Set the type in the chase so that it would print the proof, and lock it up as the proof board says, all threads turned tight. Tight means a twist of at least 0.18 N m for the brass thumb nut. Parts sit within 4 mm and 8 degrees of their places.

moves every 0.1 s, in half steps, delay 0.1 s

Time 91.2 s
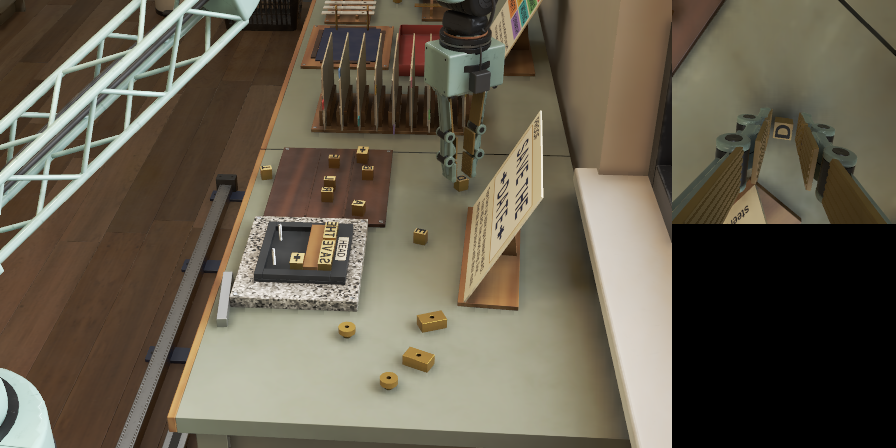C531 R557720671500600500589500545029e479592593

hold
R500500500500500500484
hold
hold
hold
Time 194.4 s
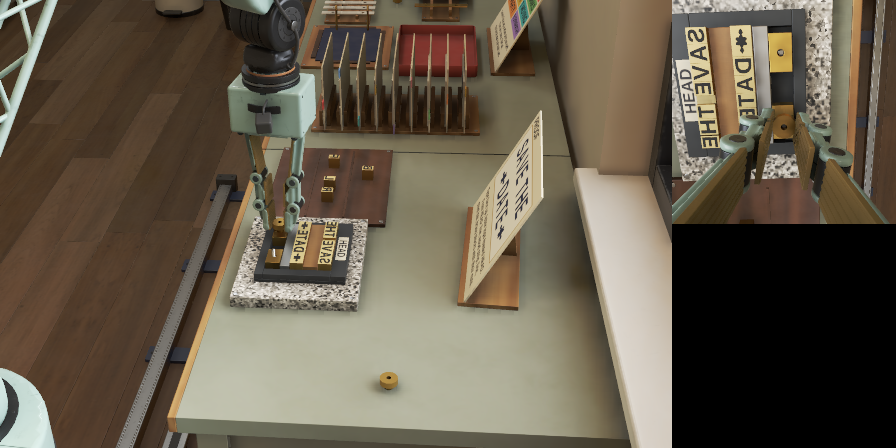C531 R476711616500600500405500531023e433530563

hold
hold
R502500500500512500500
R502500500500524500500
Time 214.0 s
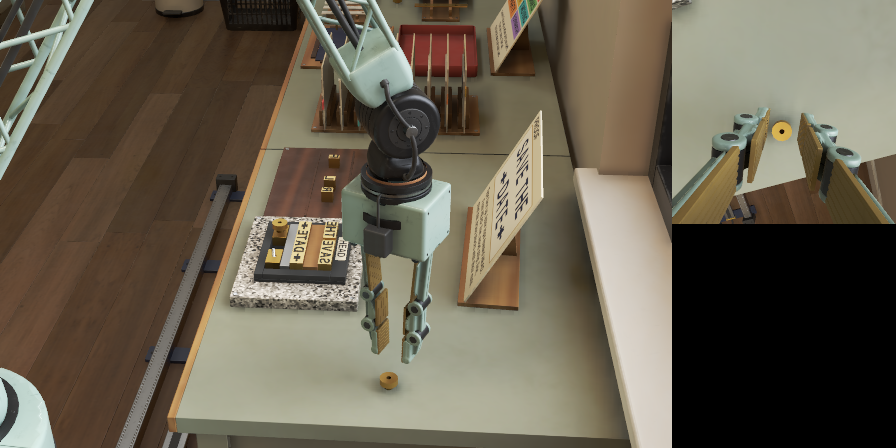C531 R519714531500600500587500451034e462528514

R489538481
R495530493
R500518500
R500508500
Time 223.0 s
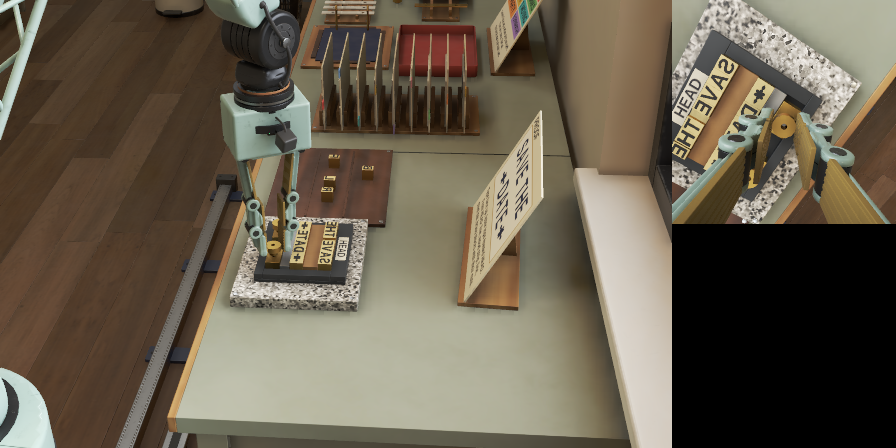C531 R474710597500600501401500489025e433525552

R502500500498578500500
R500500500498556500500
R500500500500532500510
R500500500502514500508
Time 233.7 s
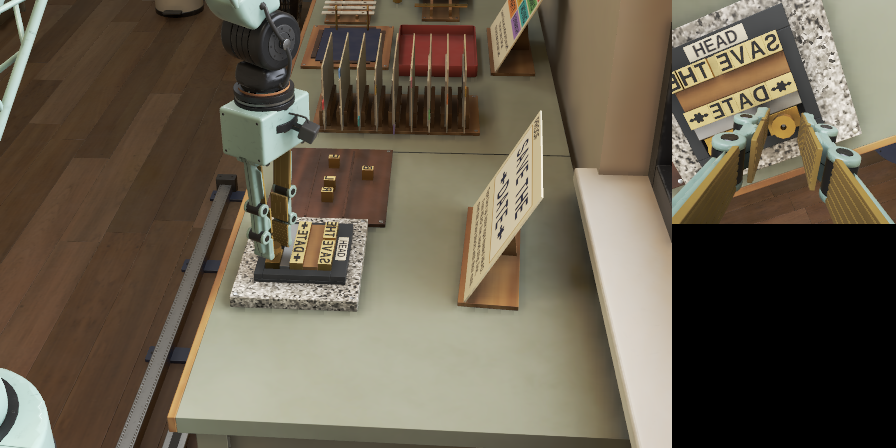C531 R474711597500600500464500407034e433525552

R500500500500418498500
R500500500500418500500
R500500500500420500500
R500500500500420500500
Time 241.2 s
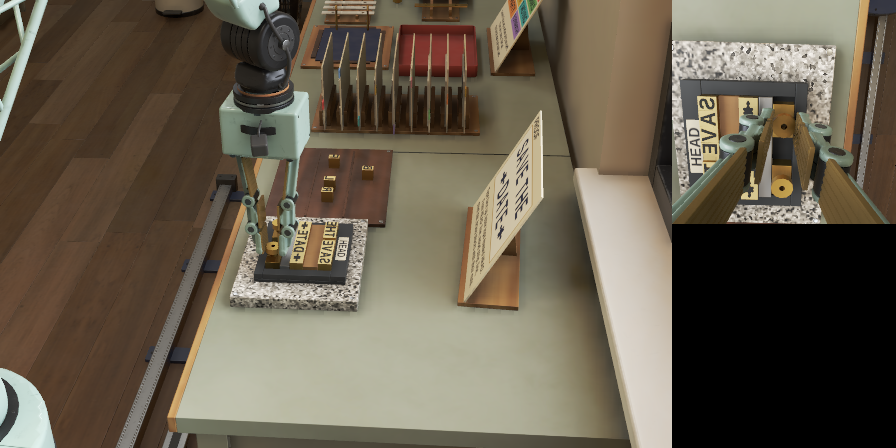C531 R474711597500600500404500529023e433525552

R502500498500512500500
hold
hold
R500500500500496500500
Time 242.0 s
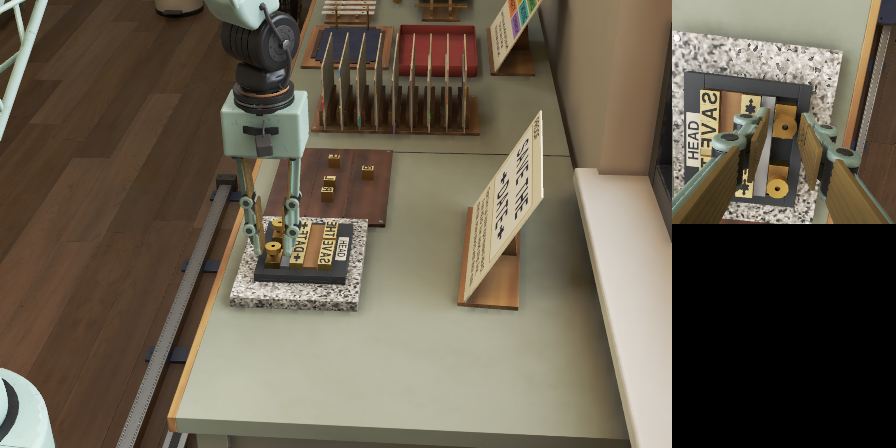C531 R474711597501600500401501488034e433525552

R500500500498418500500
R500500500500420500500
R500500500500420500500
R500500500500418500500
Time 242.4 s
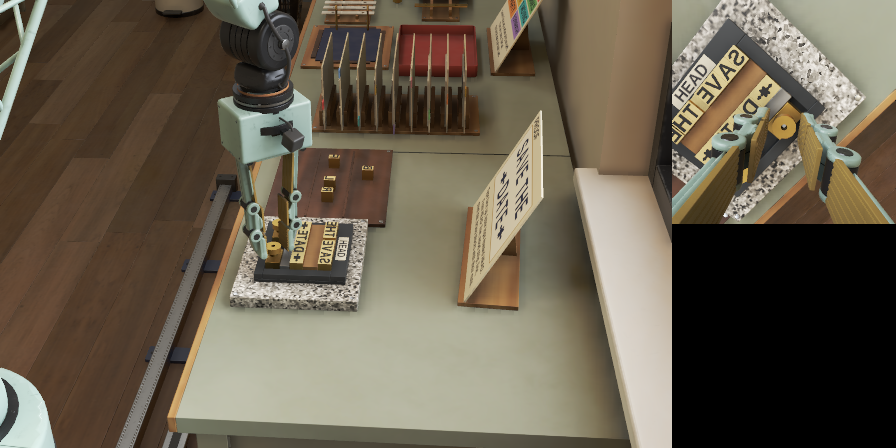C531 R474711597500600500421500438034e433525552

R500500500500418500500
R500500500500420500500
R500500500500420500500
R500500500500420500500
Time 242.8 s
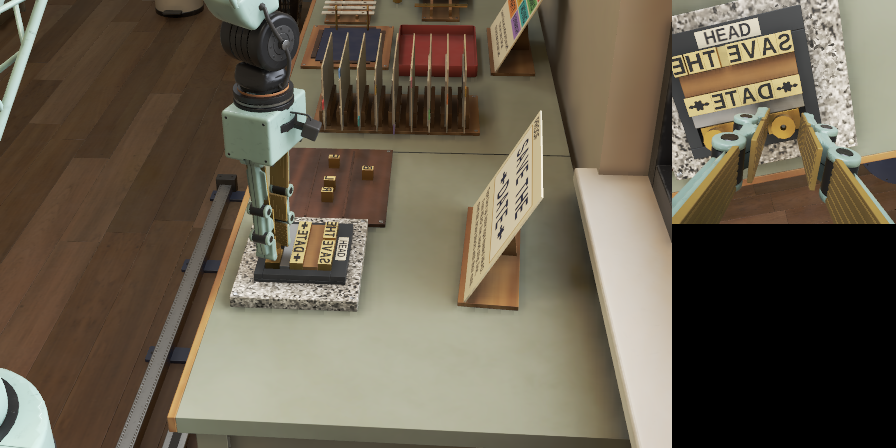C531 R474711597500600500479500402034e433525552

R500500500500420500500
R500500500500418500500
R500500500500418500500
R500500500500420500500
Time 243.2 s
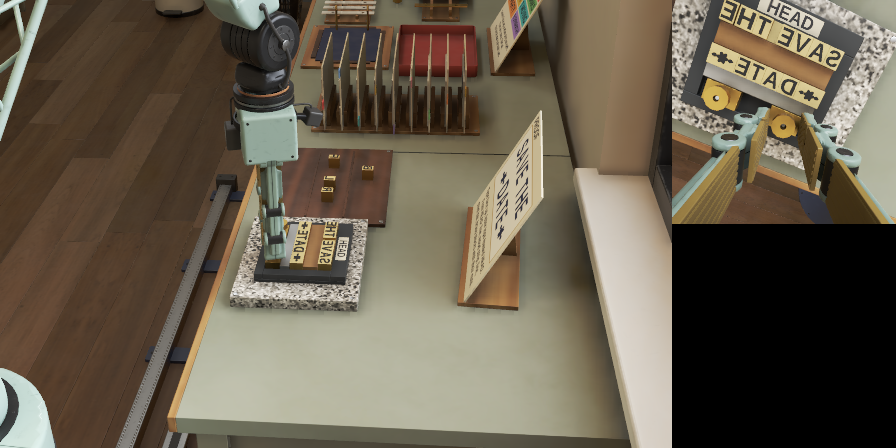C531 R474711597500600500540501408034e433525552

R500500500500420498500
R500500500500418498500
R500500500498420500500
R500500500498420500500
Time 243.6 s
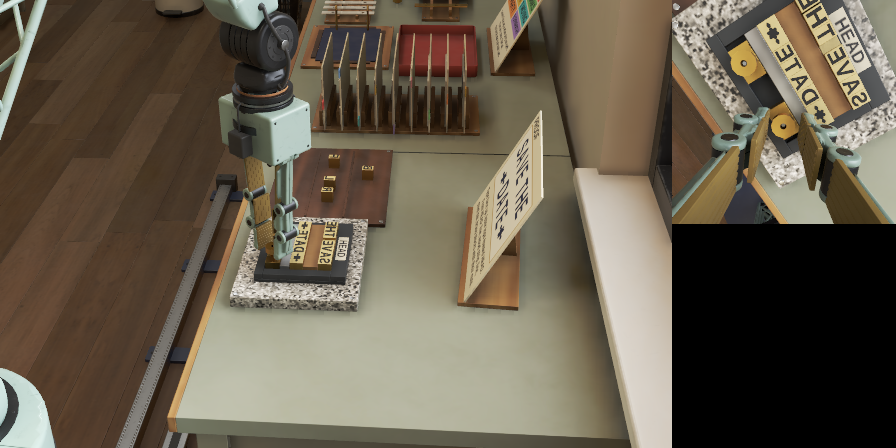C531 R474711597500600500581500442034e433525552

R500500500500418500500
R500500500500420500500
R500500500500420500500
R500500500500418500500
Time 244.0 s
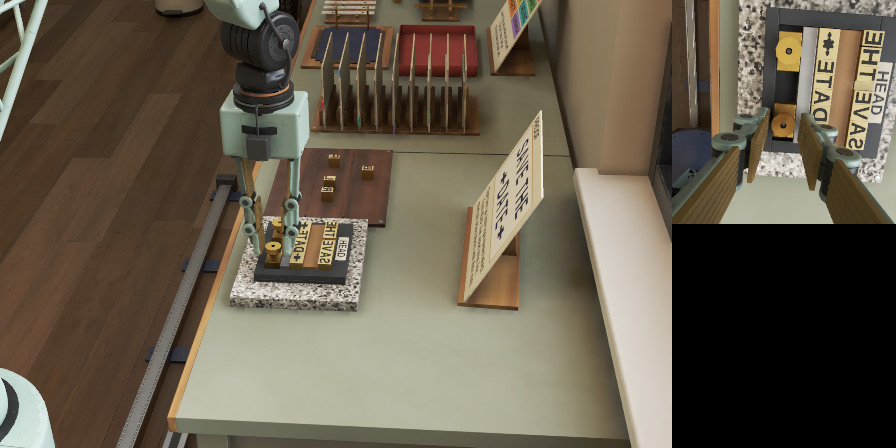C531 R474711597500600500600500499034e433525552

R500500500500418500500
R500500502500420500500
R500500500500420500500
R500500500500420500500
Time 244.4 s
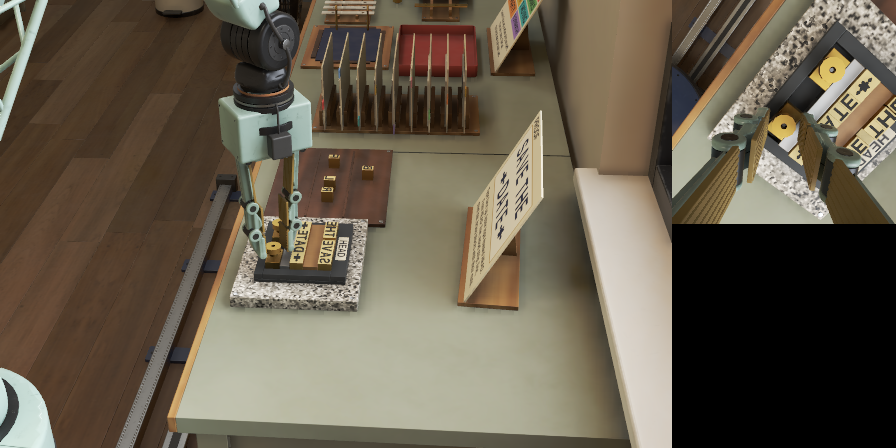C531 R474711597500600500582500558034e433525552

R500500500500418500500
R500500500500418500500
R500500500500420500500
R500500500500420500500
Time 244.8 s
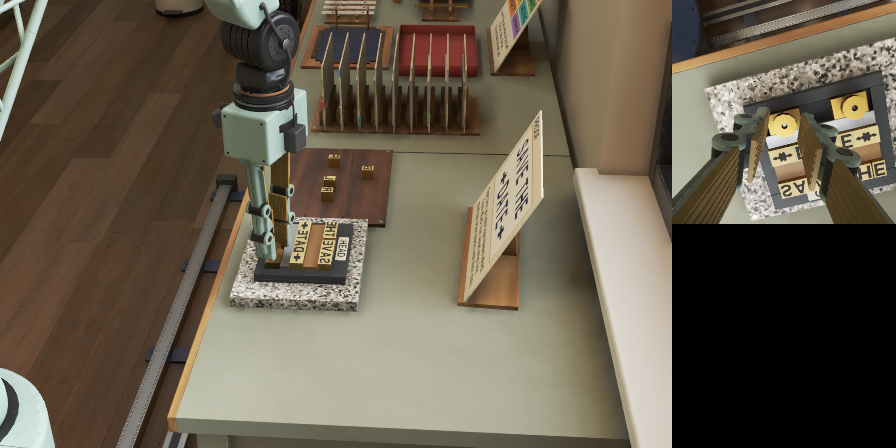C531 R474711597500600500533500594034e433525552

R500500500500420500500
R500500500500420500500
R500500500500420500500
R500500500500440500500
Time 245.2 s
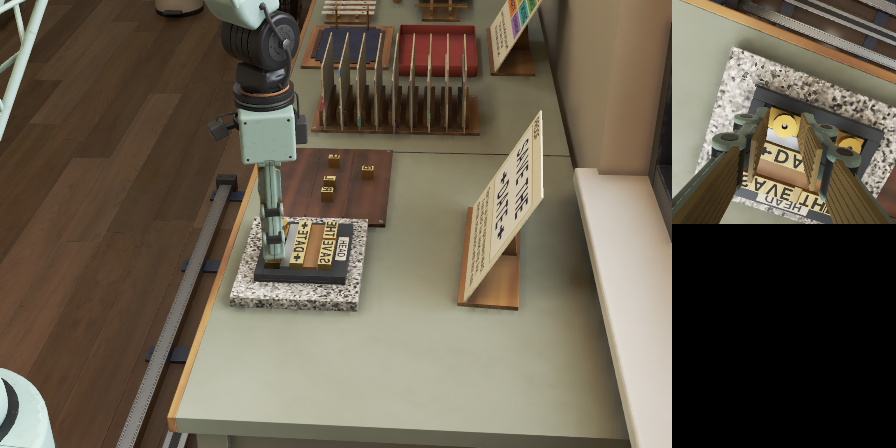C531 R474711597500600500467500594034e433525552

R500500500500466500500
R500500500500486500500
hold
hold
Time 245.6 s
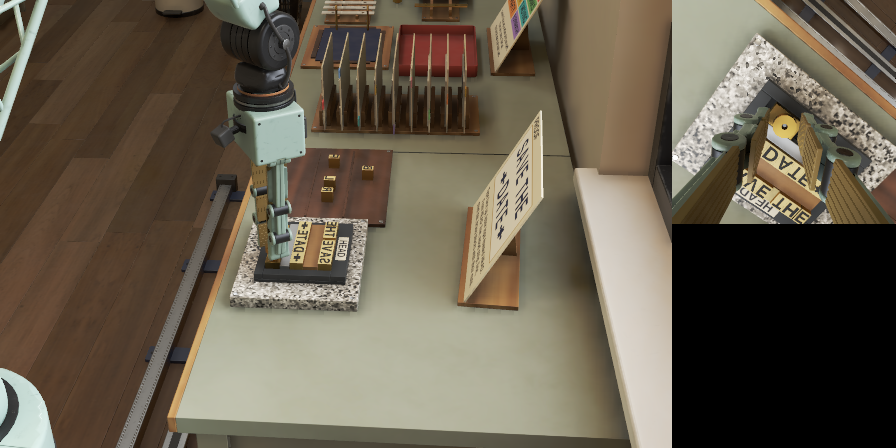C531 R474711597500600500458500591034e433525552

R500500500500500500485
hold
hold
hold
hold
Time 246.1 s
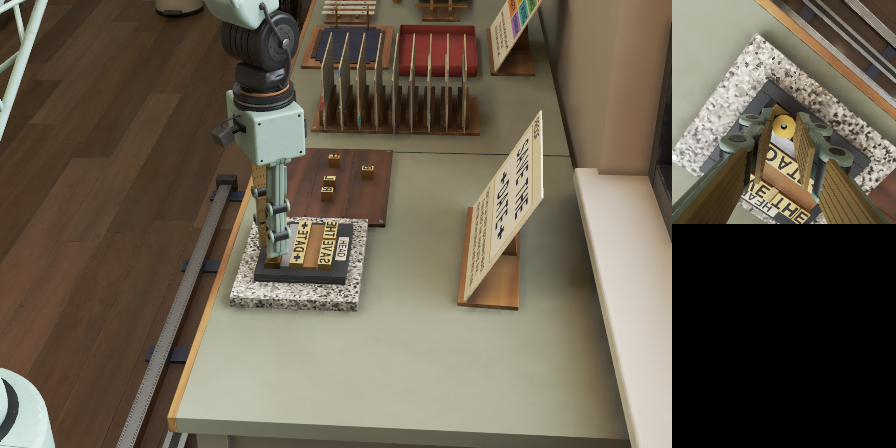C531 R474711598500600500457500590023e433525552

hold
R502500498500500500494
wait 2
R500500500500536500500
R502500500500570500500
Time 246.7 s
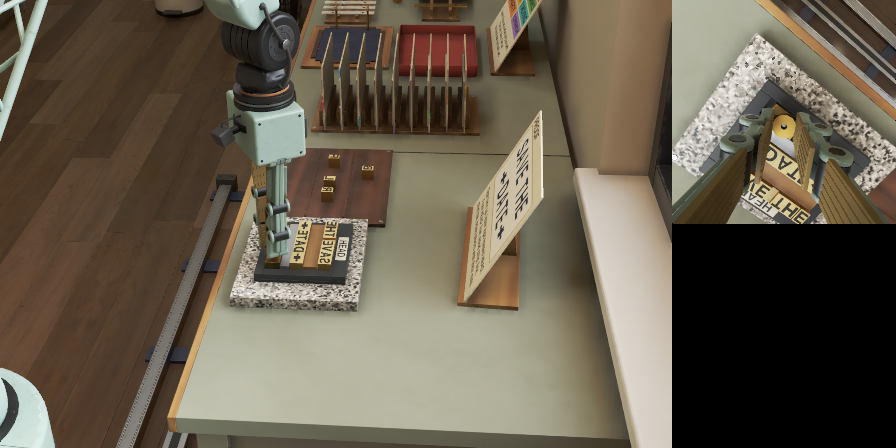C531 R474711598500600500475500597023e433525552

R502500498500580500500
R502500498500580500500
R502500498500582500500
R502500498500582500500
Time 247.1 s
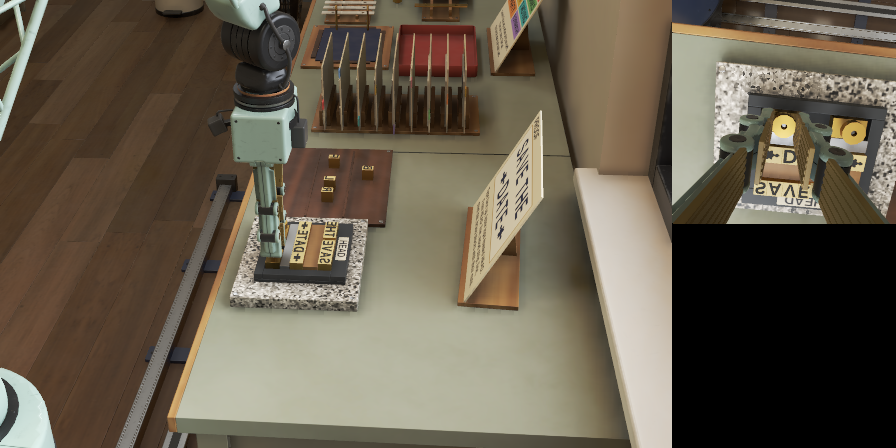C531 R474711597500600500535500594023e433525552

R502500500500582500500
R502500500500582500500
R502500498498582500500
R502500498498582500500
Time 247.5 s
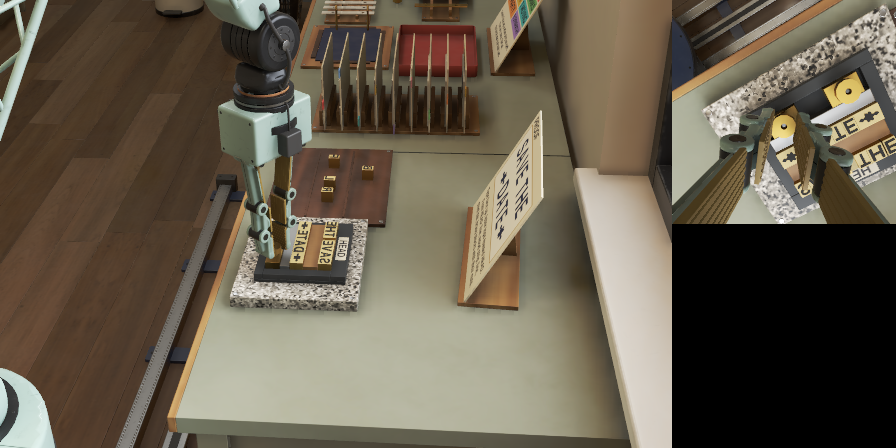C531 R474711598500600500583500556023e433525552

R502500498500582500500
R502500498500582500500
R502500500500582500500
R502500500498582500500
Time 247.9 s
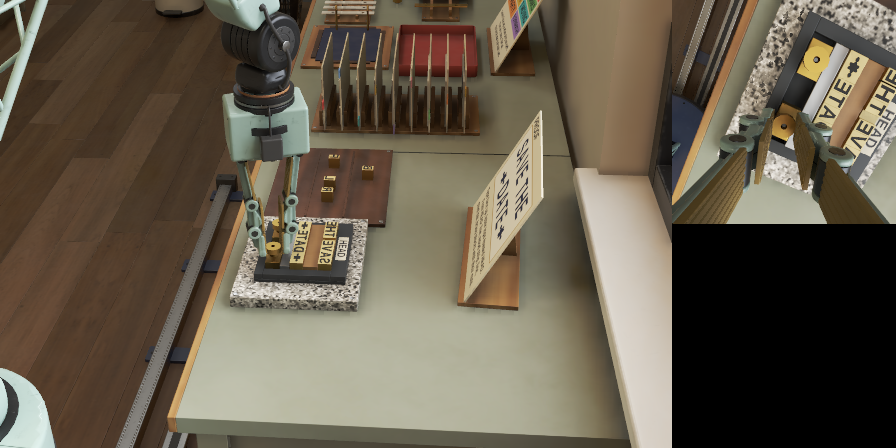C531 R474711597500600500600500505023e433525552

R502500500500582500500
R502500498500582500500
R502500498500582500500
R502500500500580500500
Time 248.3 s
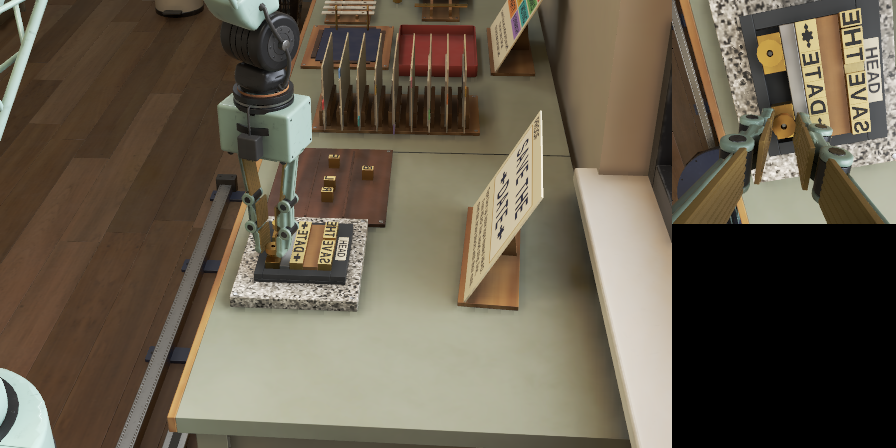C531 R474711597500600500580500440023e433525552

R502500500500580500500
R502500500500582500500
R502500498500582500500
R502500498500582500500
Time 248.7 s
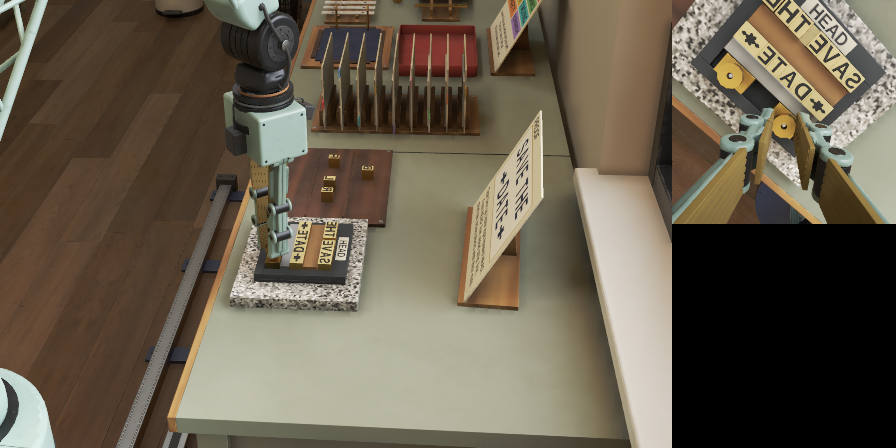C531 R474711597500600500538500407023e433525552

R502500500500582500500
R502500500500582500500
R502500500500582500500
R502500498500582500500
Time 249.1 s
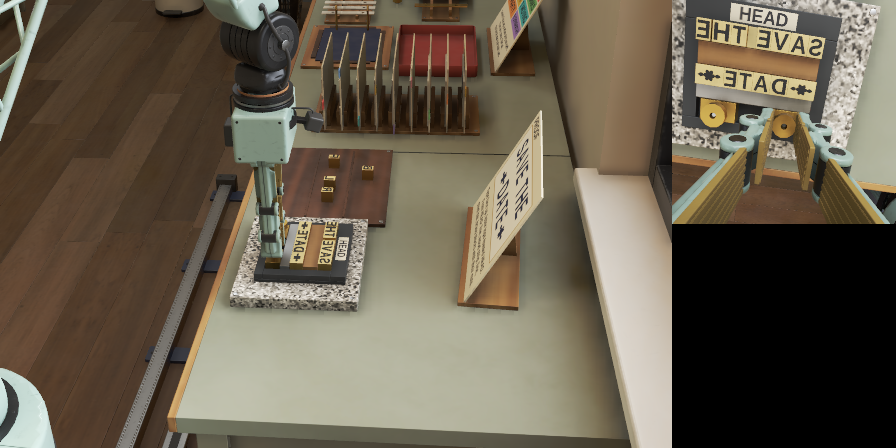C531 R474711598500600500477500403023e433525552

R502500498500582500500
R502500498500582500500
R502500498500582500500
R502500498500582500500
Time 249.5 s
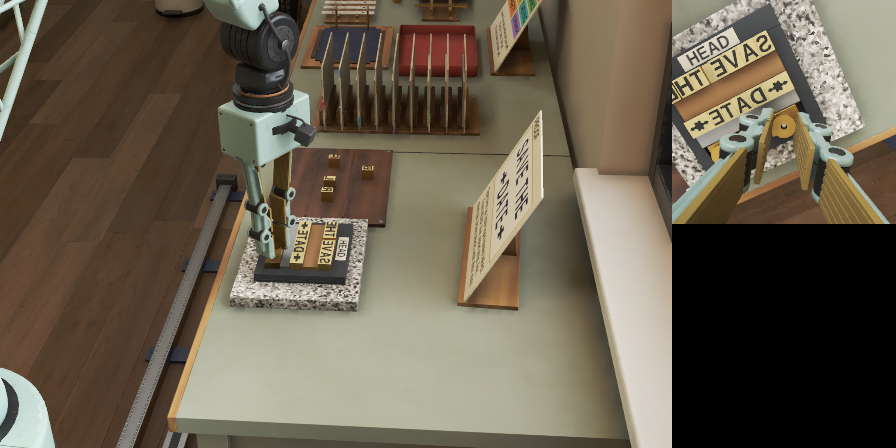C531 R474711598500600500425500434023e433525552

R502500498500580500500
R502500498500580500500
R502500498500582500500
R502500498500582500500
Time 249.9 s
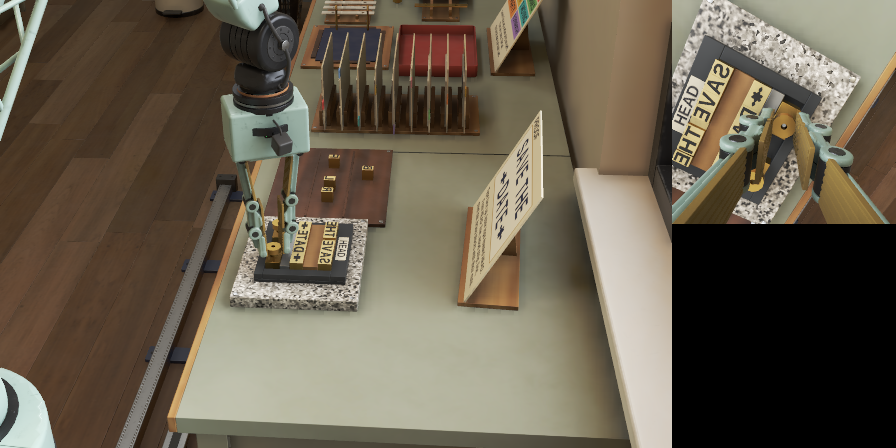C531 R474711598500600501401500490023e433525552

R502500498498580500500
R502500498498558500500
R502500498500532500510
R502500498502514500500
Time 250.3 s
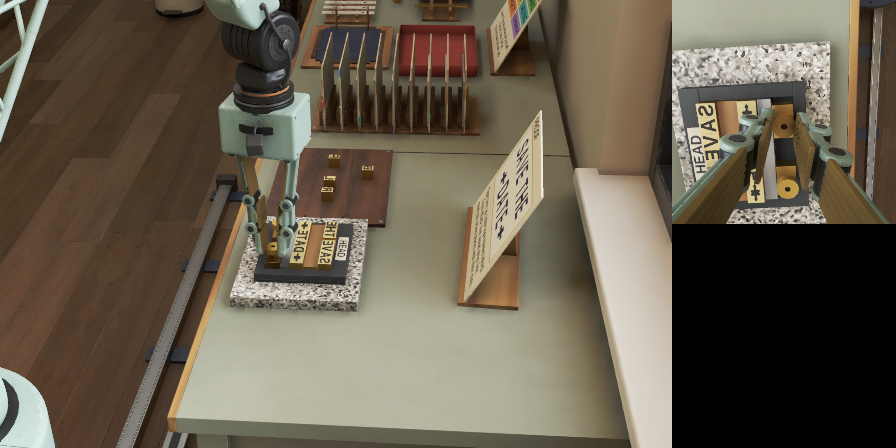C531 R474711597500600500405500532024e433525553

hold
hold
R500500500498496500500
R500500500498468500500
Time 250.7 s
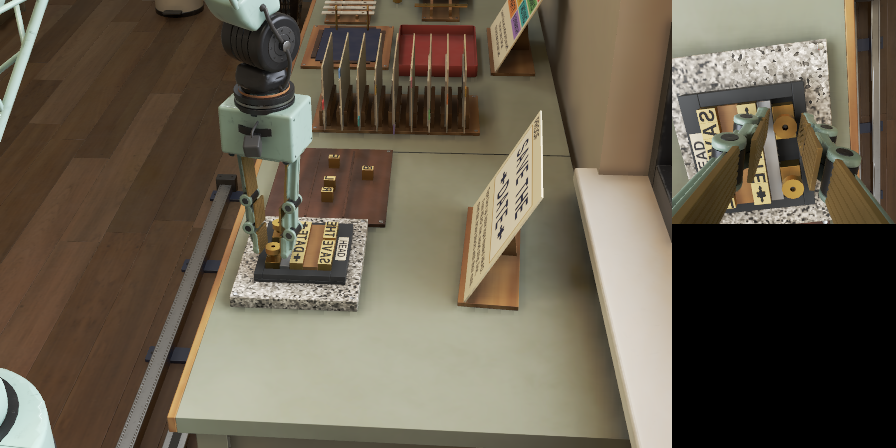C531 R474711597500600500406500533034e433525552

R500500502500436500500
R500500500500422500500
R500500500500420500500
R498500500500418500500
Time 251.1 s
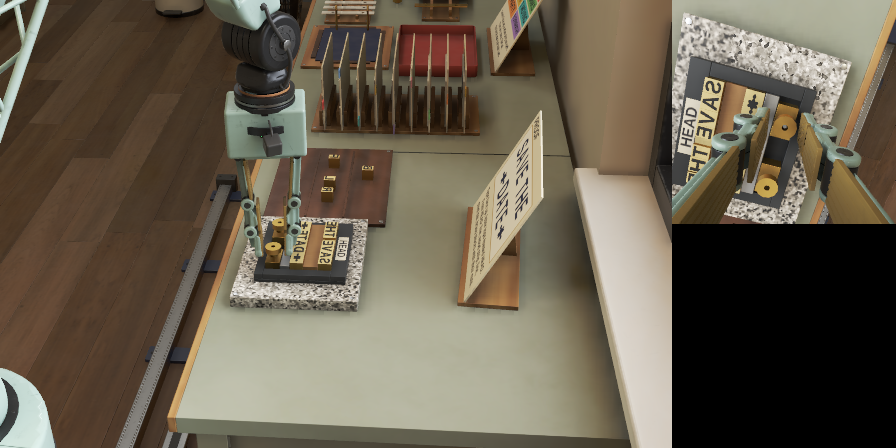C531 R474711597500600500404500473034e433525553

R500500500500418500500
R500500500500420500500
R500500500500420500500
R500500500500418500500
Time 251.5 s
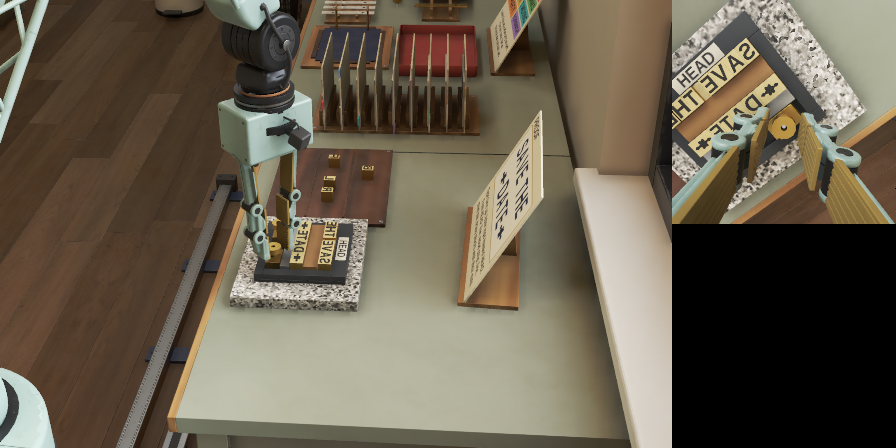C531 R474711597500600500432500427034e433525553

R500500500500418500500
R500500500500420500500
R500500500500420500500
R500500500500418500500
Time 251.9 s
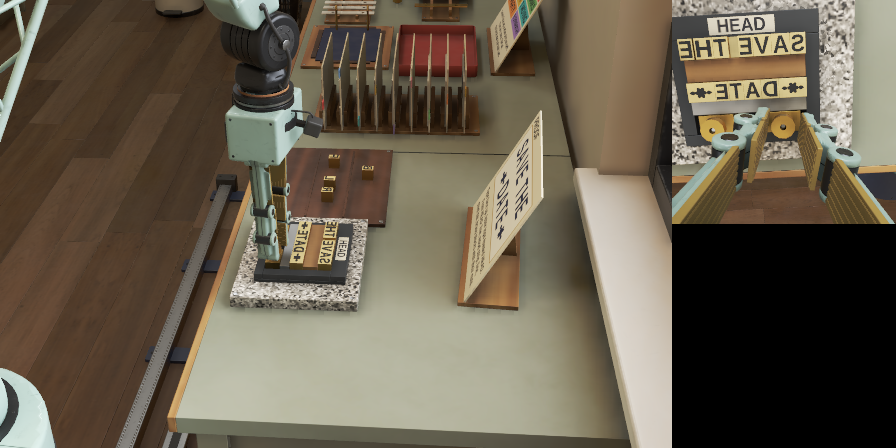C531 R474711597500600500487500401034e433525553

R500500500500418500500
R500500500500420500500
R500500500500420500500
R500500500500420500500
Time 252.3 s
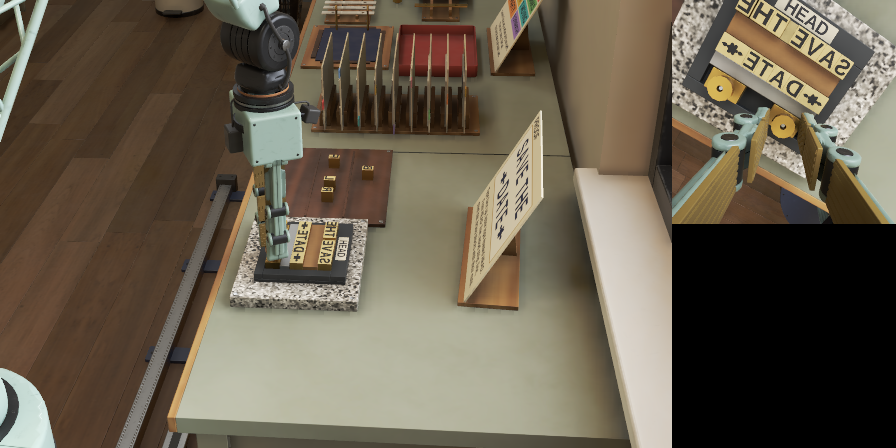C531 R474711597500600500547500412034e433525552

R500500500500418500500
R500500500500418500500
R500500500500420500500
R500500500500420500500
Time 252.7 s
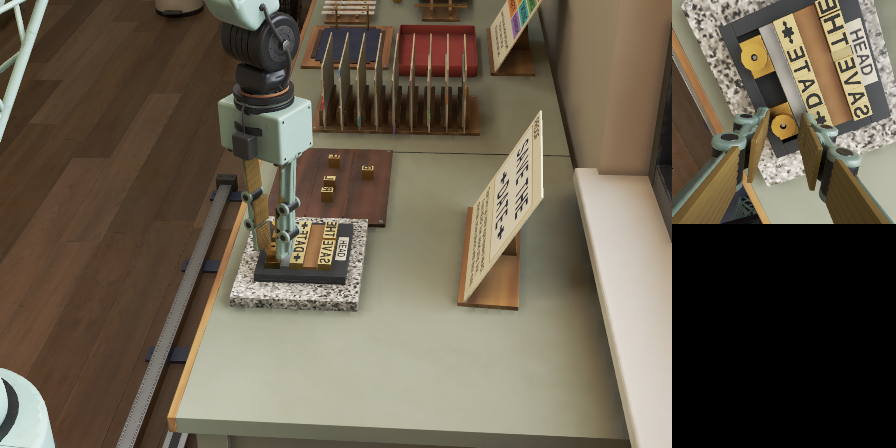C531 R474711597500600500589500455034e433525552

R500500500500420500500
R500500500500418500500
R500500500500418500500
R500500500500420500500
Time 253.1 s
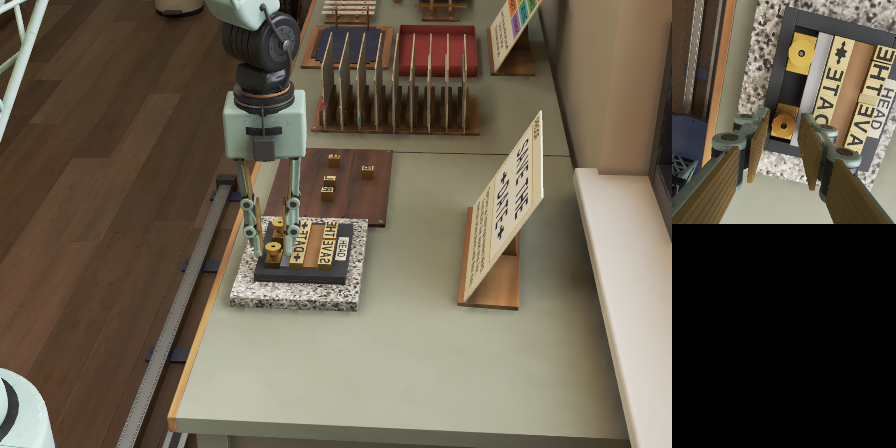C531 R474711597500600500599500516034e433525552

R500500500500420498500
R500500500500418498500
R500500500500420500500
R500500500500420500500
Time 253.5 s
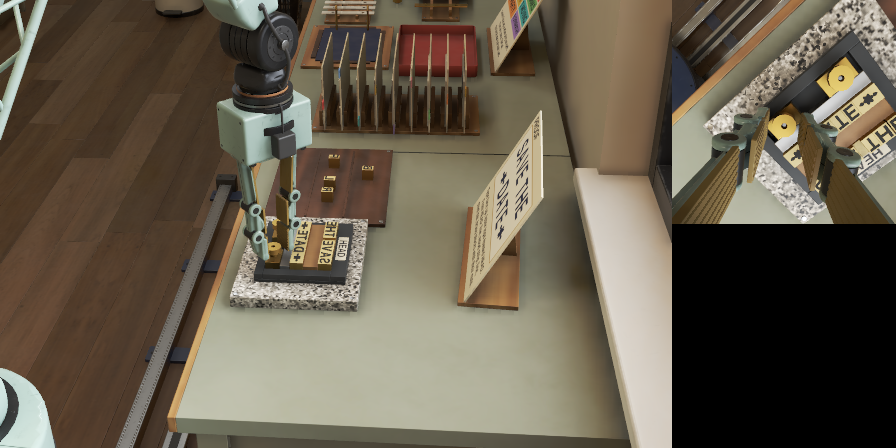C531 R474711597500600500566500575034e433525552

R500500500500422500500
R500500500500442500500
R502500500500468500500
R500500500500488500500
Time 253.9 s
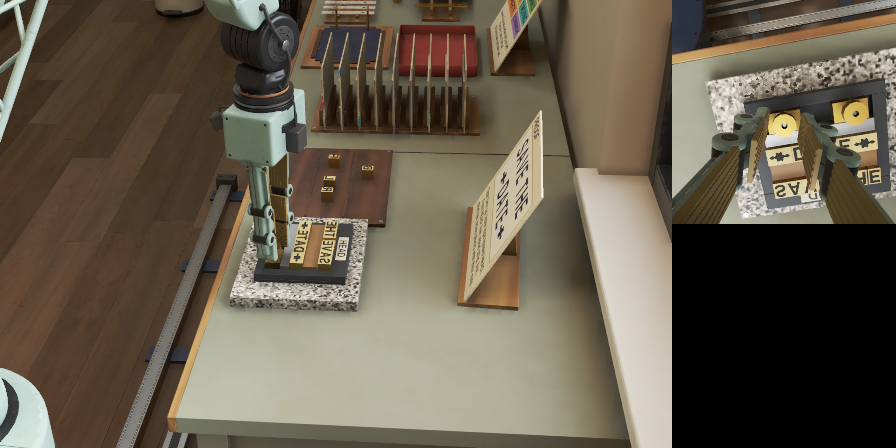C531 R474711597500600500535500594034e433525552

hold
hold
R500500500500500500478
hold
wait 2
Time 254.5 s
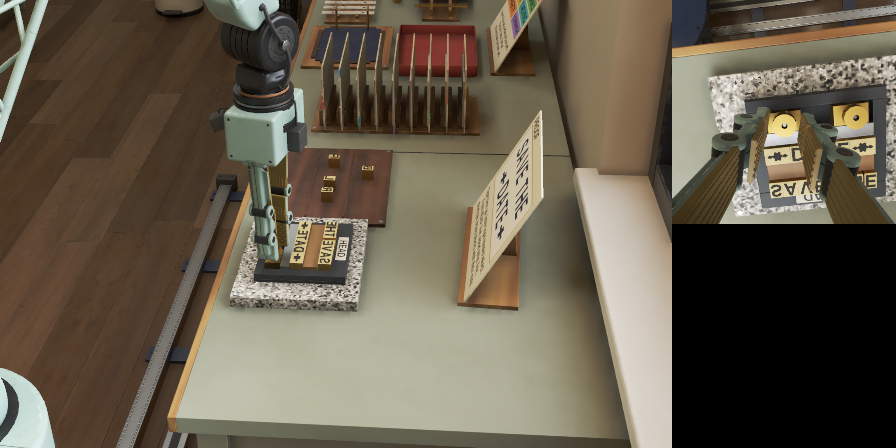C531 R474711597500600500534500594024e433525552

hold
hold
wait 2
R500500500500534500500
R500500500500568500500
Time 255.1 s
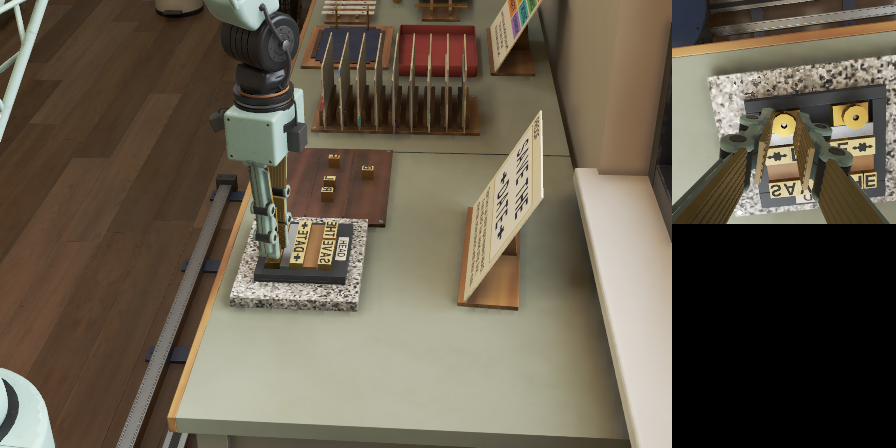C531 R474711597500600500543500590023e433525552

R500500500500580500500
R500500500500580500500
R500500500500580500500
R500500500500580500500
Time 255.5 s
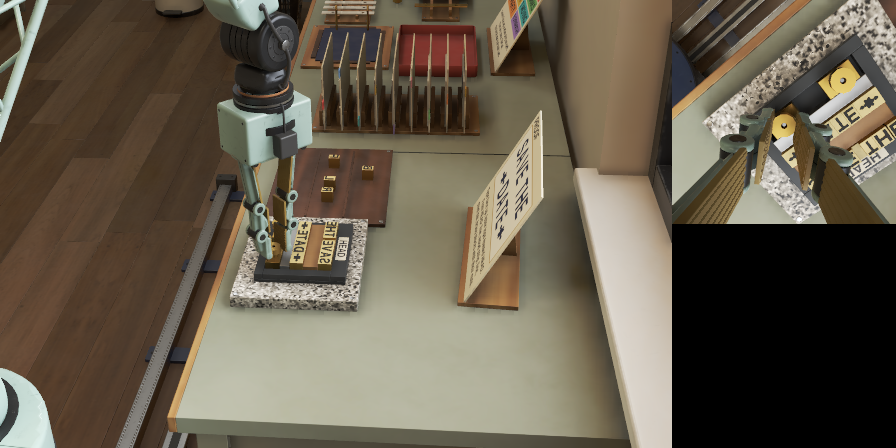C531 R474711597500600500591500542023e433525553

R500500500500580500500
R500500500500580500500
R500500500500580500500
R500500500500580500500
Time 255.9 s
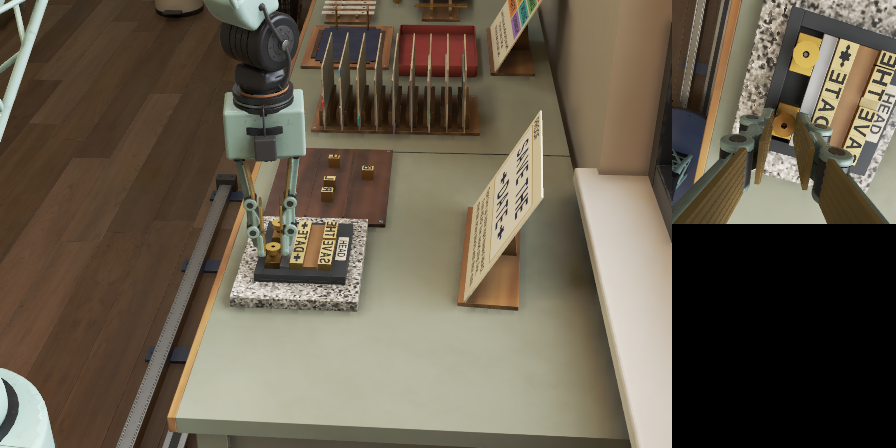C531 R474711597500600500600500490023e433525553

R502500500500580500500
R502500500500580500500
R502500500500580500500
R502500500500580500500
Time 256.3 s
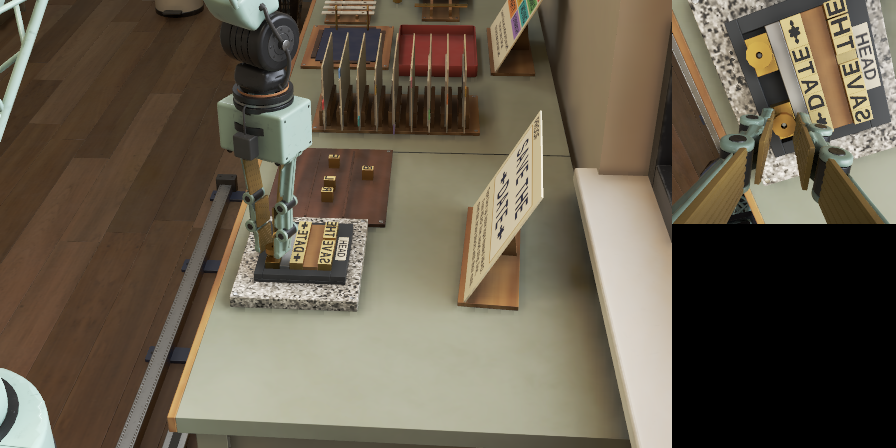C531 R474711597500600500576500435023e433525553

R502500500500580500500
R502500500500580500500
R502500500500580500500
R502500500500580500500
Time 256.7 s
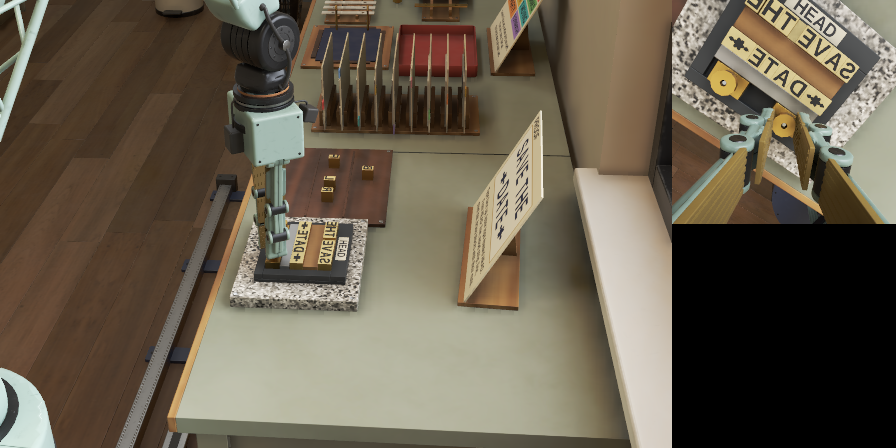C531 R474711597500600500525500403023e433525553

R502500500500580498500
R502500500500578498500
R502500498500564500500
R504500497502548500500
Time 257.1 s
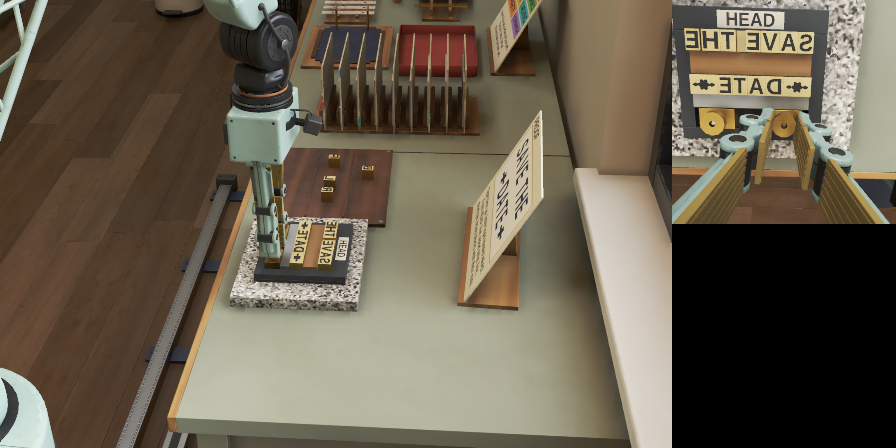C531 R474711598500600500470500405023e433525553

R504500497500542500500
R502500498498542498500
R502500498498540498500
R502500498500538500500
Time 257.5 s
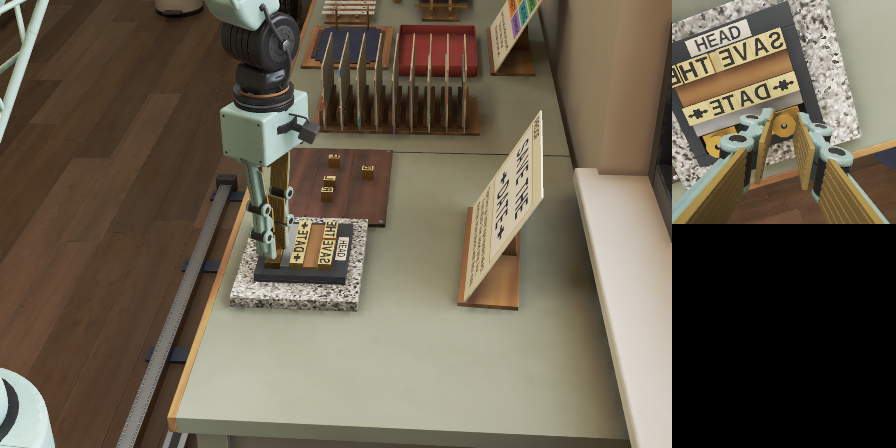C531 R474711598500600500441500419023e433525553

R502500498500532500500
R502500498500524500500
hold
hold
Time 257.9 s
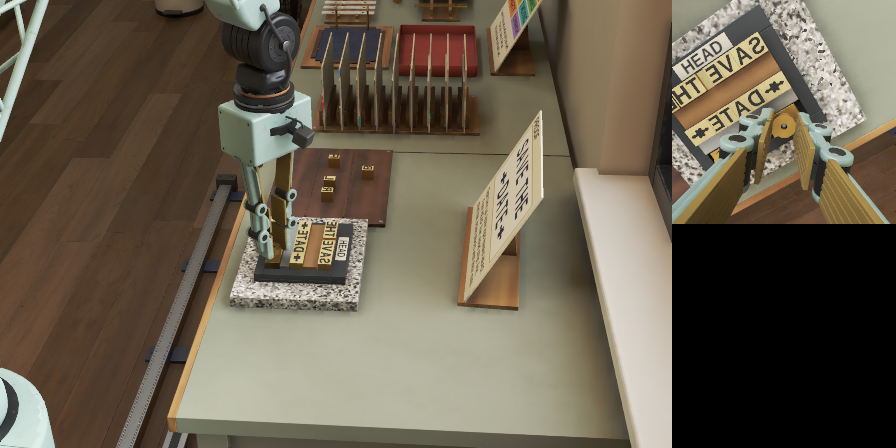C531 R474711598500600500429500430024e433525553

R500500500500500500500
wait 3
R502500500500500500510
hold
hold
R500500500
